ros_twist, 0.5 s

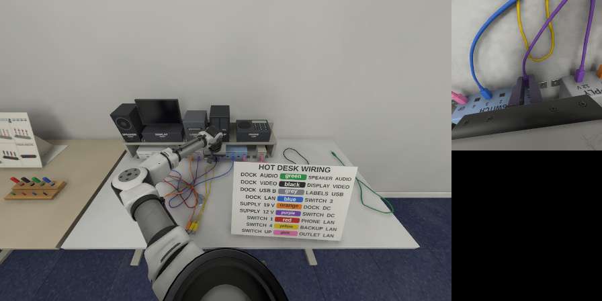R 846 53 31, 24 0 -97, 0 100 0, 11. Base. Head 0 43. Camera 253 0 654, 73 0 -68, 0 -100 0

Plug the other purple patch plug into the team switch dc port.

twist: {linear: {x: 0.017, y: 0.001, z: -0.001}, angular: {x: 0.00, y: 0.00, z: 0.00}}
gripper: {position: 0.000}
cmd_vel: {linear: {x: 0.000, y: 0.000}, angular: {z: 0.000}}
head: {pan: 0.00, tilt: 0.00}
